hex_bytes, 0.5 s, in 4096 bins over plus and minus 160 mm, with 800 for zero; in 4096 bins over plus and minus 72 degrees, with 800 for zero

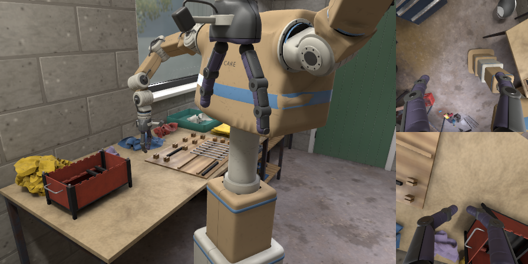R -229 517 1211, 1 100 0, -19 0 -98, 16, tips 0 -17 146, 0 16 147. L 49 112 412, 0 100 0, -48 0 88, 126, tips 0 75 146, 0 -74 147. Base. Camera 672, 0 34 94, 100 -1 0

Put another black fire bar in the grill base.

CEE5129C38077F1512DE7800800800800800800804800801800800800000800800800800800800800800800
